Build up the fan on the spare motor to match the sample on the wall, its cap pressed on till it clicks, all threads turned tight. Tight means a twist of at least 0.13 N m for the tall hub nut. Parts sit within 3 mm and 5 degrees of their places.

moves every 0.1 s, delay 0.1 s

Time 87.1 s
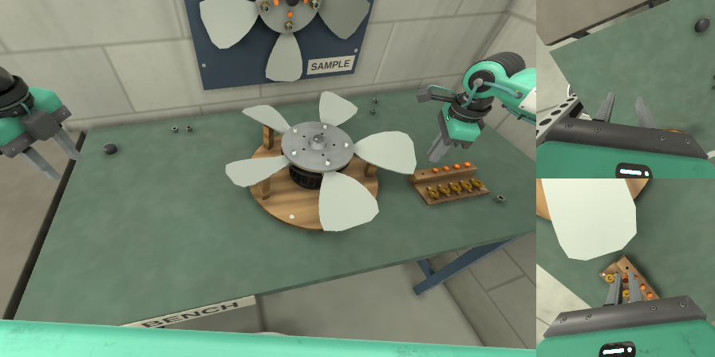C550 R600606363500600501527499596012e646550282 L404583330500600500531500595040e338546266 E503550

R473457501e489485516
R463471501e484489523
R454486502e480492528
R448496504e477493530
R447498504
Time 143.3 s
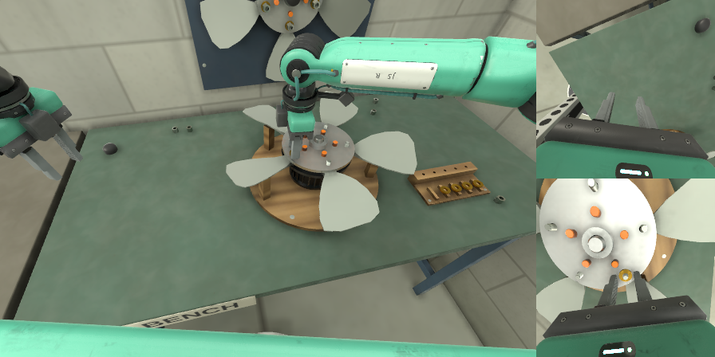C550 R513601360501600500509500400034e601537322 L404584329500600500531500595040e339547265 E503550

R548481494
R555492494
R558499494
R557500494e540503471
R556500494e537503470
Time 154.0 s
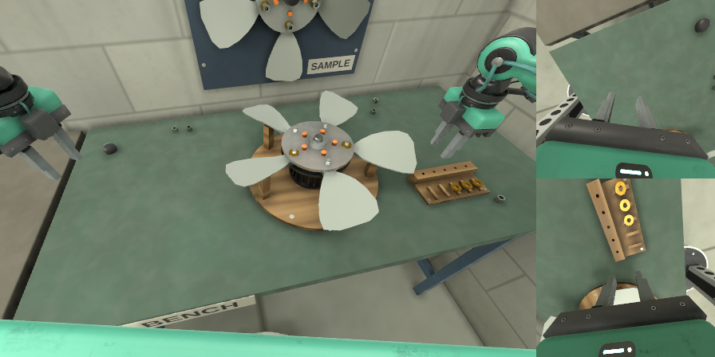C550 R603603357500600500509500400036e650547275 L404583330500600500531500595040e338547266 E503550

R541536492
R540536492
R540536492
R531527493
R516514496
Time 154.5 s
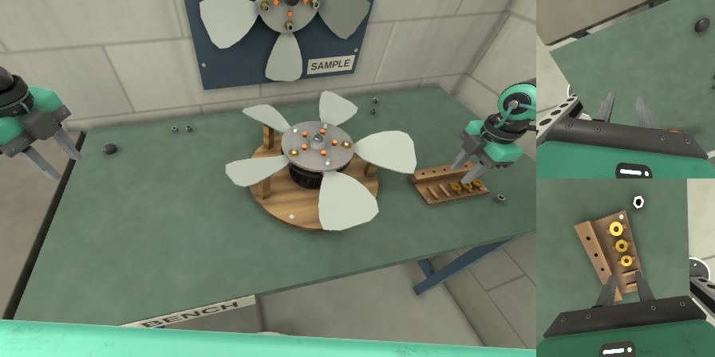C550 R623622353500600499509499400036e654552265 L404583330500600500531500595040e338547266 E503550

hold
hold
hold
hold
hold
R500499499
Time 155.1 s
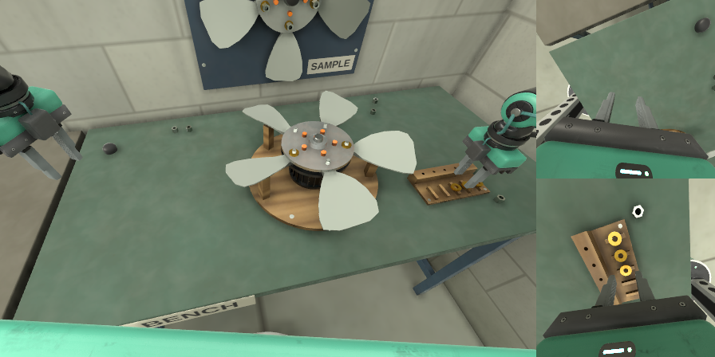C550 R624623353500600500509500400036e654552265 L404583330500600500531500595040e338547266 E503550

hold
R499499499
hold
R499499499
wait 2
R500515499500500500497
R499529499
R500525499
R500509499501500500500
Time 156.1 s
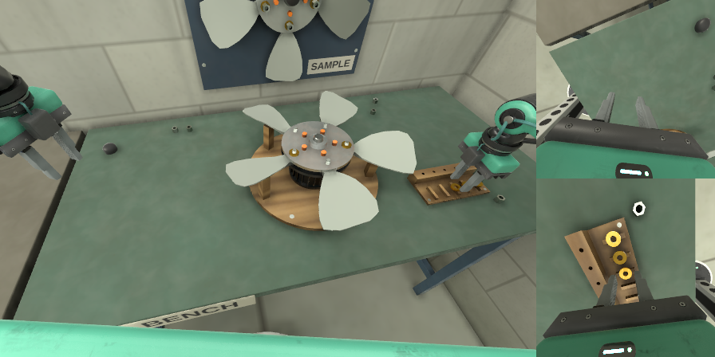C550 R624630353500600499509499400033e653555267 L404583330500600500531500595040e338547266 E503550

R500500499
R500500499500500500468
hold
hold
hold
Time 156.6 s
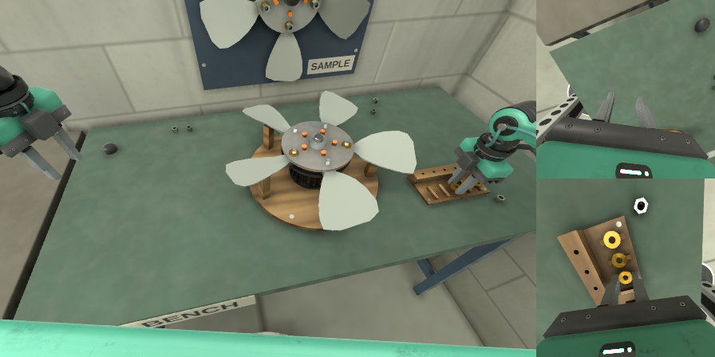C550 R624631353500600500510500400024e654555266 L404583330500600500531500595040e338547266 E503550

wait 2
R500493499
R499484500
R491468502500496500500
R481457503500492500500e497487507
R470454506500487500500e494484514
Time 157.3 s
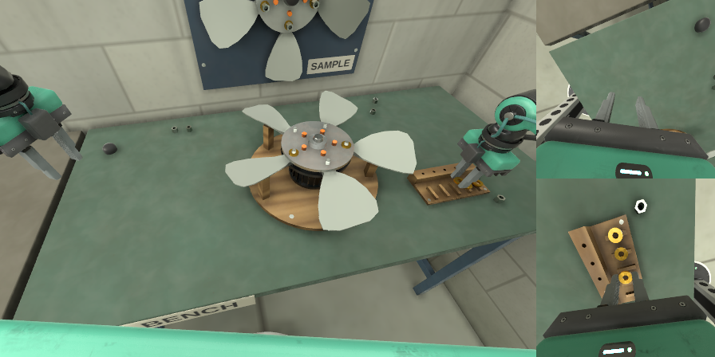C550 R620620354500600500515500401024e653552267 L404583330500600500531500595040e338547266 E503550

R464458508500483500500
R461462509500482500500
R460463509500482500500
R458466510500481500500
R456470510500479500500
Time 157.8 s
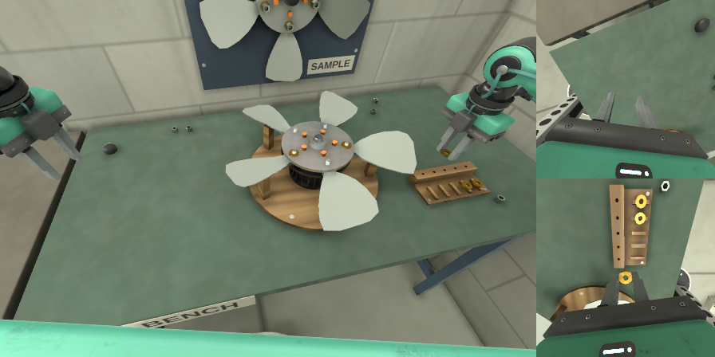C550 R600600359501600500545500411024e648545278 L404583330500600500531500595040e338547266 E503550

R452481511500478500500e479488533
R449492512500477501500e476490535
R447498513500475501500e474492535
R447499513501475500500e472496535
R447499513501476500500e470499535
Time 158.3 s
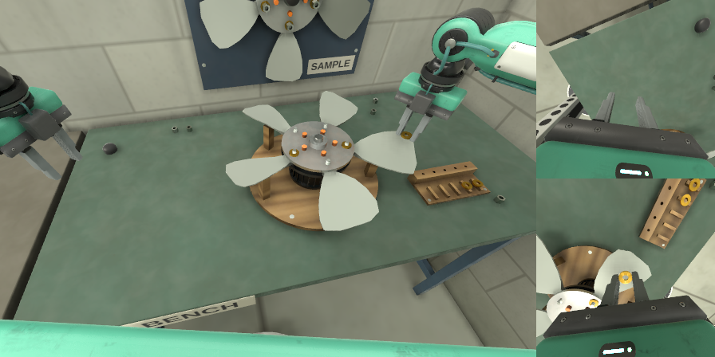C550 R573595366500600500578500438024e636540295 L404583330500600500531500595040e338547265 E503550

R447498512500476500500e467499535
R447499512500475501500e464497534
R447499513501475501500
R448498513501476500500
R448498513501476500500
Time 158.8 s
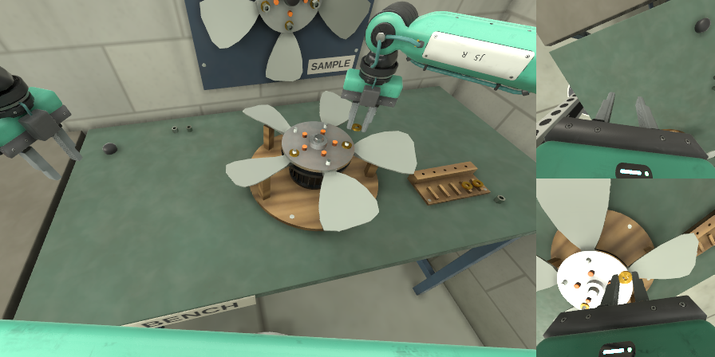C550 R546595373500600500597500478024e618539312 L404583330500600500531500595040e338547265 E503550

R447499513500475500500
R448499512500475501500
R447499512501475501500
R452499512501478500500
R469502507501486500500
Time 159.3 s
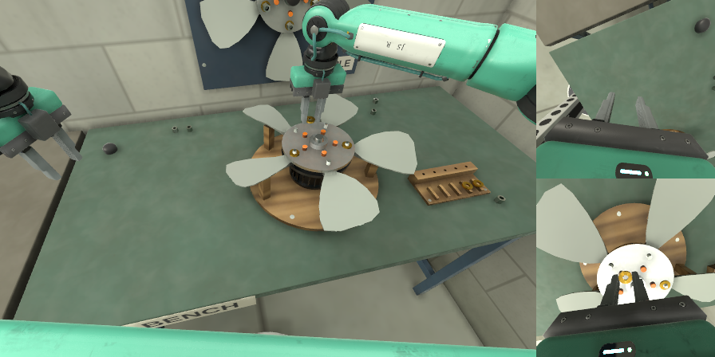C550 R518595380500600499598500522024e594540325 L404583329500600500531500595040e338547265 E503550

R489506502
R502507499501499501500
R503505499
hold
hold
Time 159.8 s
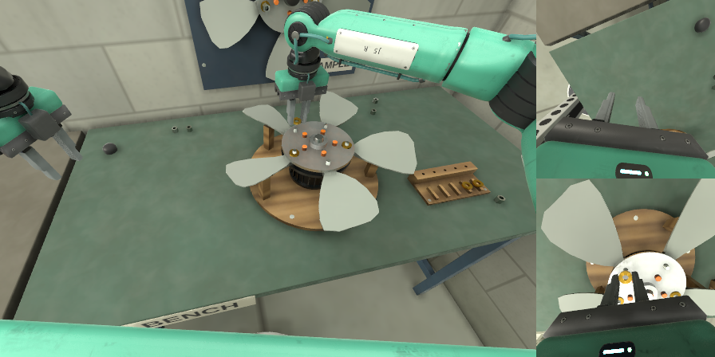C550 R515598381500600500596500527024e592542326 L404583329500600500531500595040e338547265 E503550

hold
hold
R502499498
hold
hold
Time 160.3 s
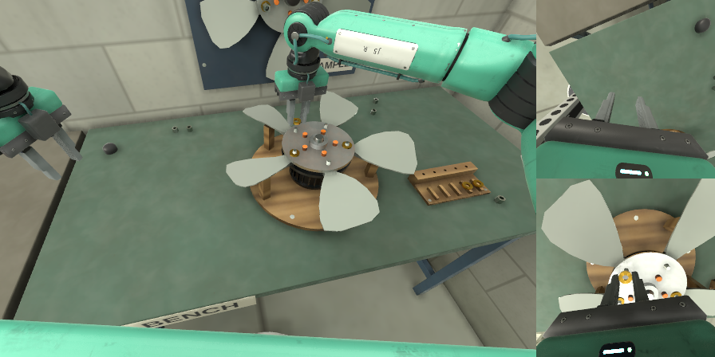C550 R515598381500600500596500526024e592542326 L404583329500600500531500595040e339547265 E503550

hold
hold
hold
hold
hold
R502499499
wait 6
R501505498
R501511498
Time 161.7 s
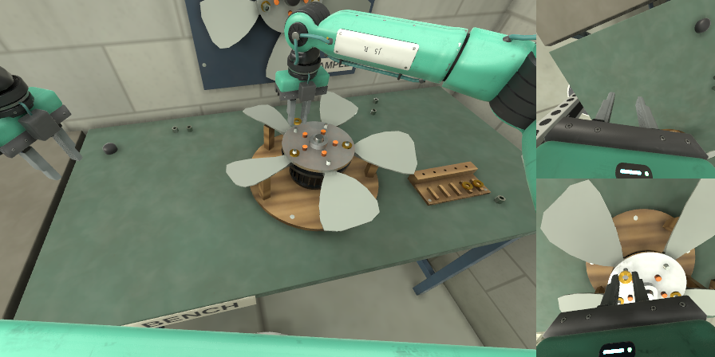C550 R515599381500600500596500526024e592542326 L404583329500600500531500595040e339547265 E503550

R501514498
R501511498
R501511498
R501509499
R501506499
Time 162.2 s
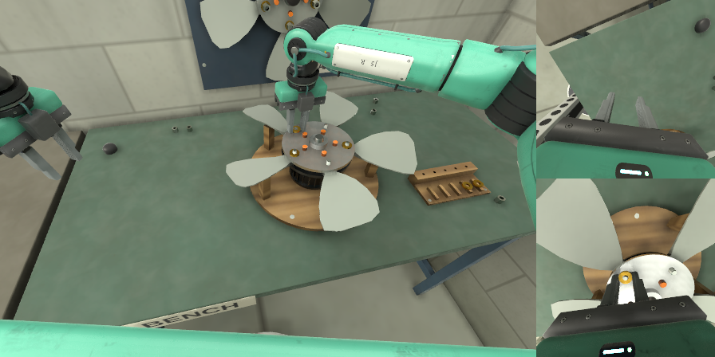C550 R515605381500600500596500526024e593545326 L404583329500600500531500595040e339547265 E503550

hold
hold
R501500499500500500510
R501500499500500500506
hold
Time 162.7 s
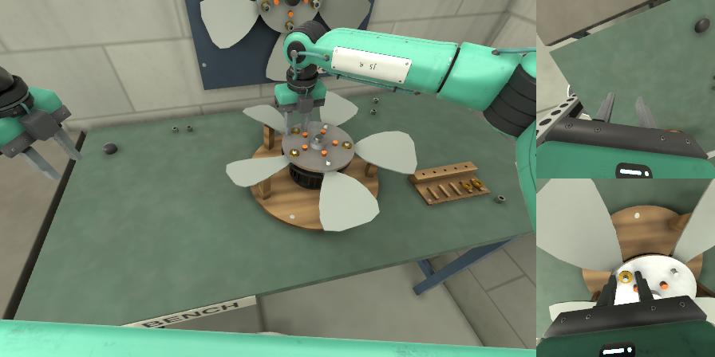C550 R515606381500600500596500526033e593545327 L404583329500600500531500595040e339547265 E503550

hold
R501495499
R501487499
R509477497500497500505
R523471494500493500500e518485491
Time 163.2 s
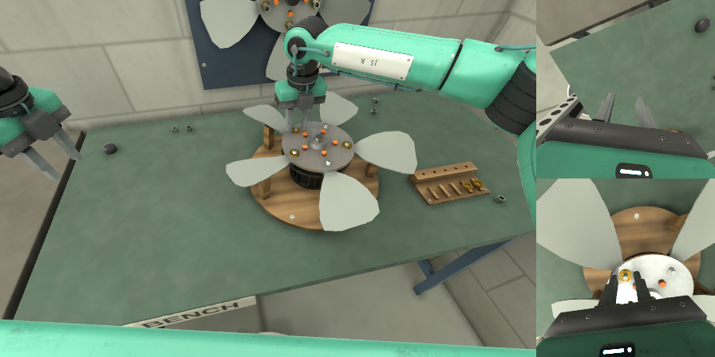C550 R517601380501600500596499528035e594543326 L404583329500600500531500595040e339547265 E503550

R539475490500488501500e531487486
R550486488500484501500
R555497486500482500500
R557500486500481500500
R557500486500481500500
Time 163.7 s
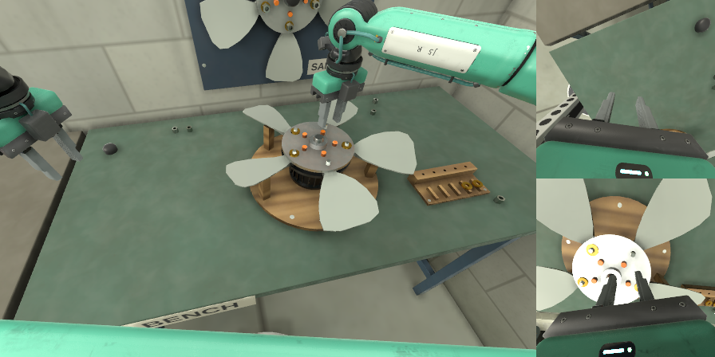C550 R541595375500600501585500553035e614541315 L404584329500600500531500595040e338547265 E503550

R557500487500481500500
R557501487500481500500
R556501487499482500500
R556501486499482499500e531503469
R555501486500482499500e528502469
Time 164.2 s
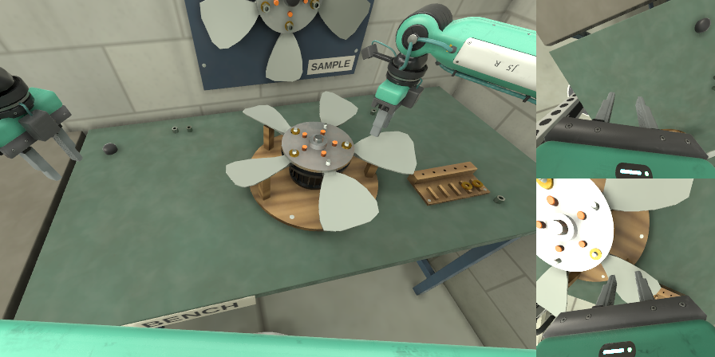C550 R570596369500600500562500578035e634544299 L404584330500600500531500595040e338547265 E503550

R555502487500482500500
R556506487500481500500
R555512487500482500500
R553518488500483500500
R550523488500483500500
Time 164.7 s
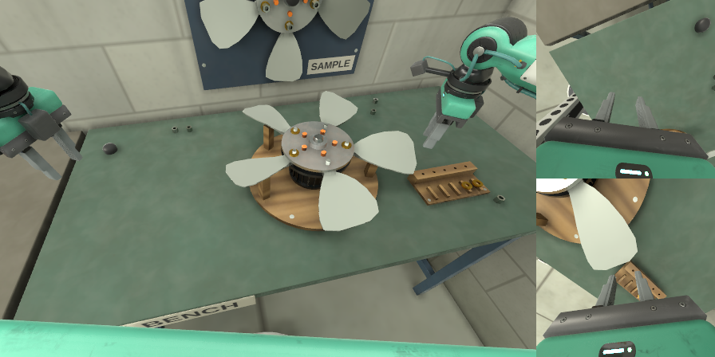C550 R598600362500600500534500594035e646548281 L404583330500600500531500595040e338547266 E503550

R548528489500484500500
R547531489500484500500e512510476
R546531489501485499500e510507478
R546530489501485499500
R546530489500485500500
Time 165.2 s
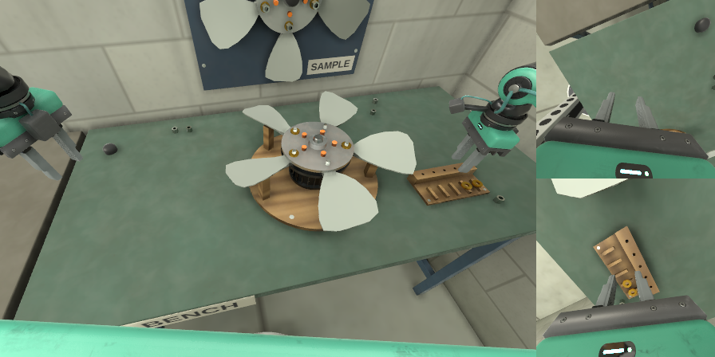C550 R623616357500600500506500600035e653553268 L404583330500600500531500595040e338547266 E503550

R537524491500487500500
R518512495
hold
R499498499
hold
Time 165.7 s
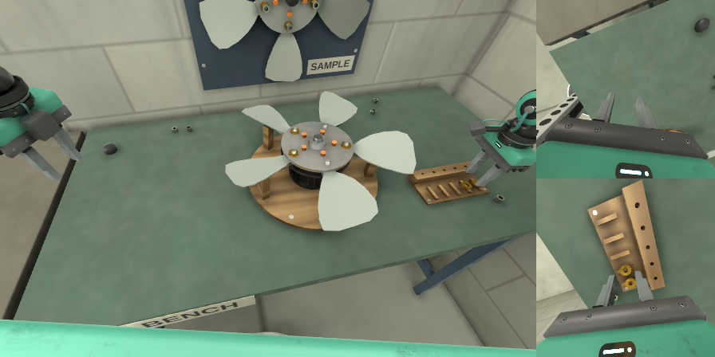C550 R633623355500600500494500600035e654556264 L404583330500600500531500595040e338547266 E503550

hold
hold
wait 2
R498499500
hold
hold
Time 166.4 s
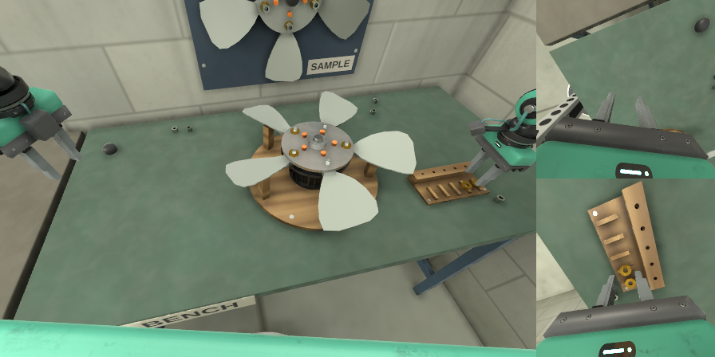C550 R632623355500600500494500600035e654556264 L404583330500600500531500595040e338547266 E503550

hold
R499515499500500500497
R499529499
R499525499
R500509500
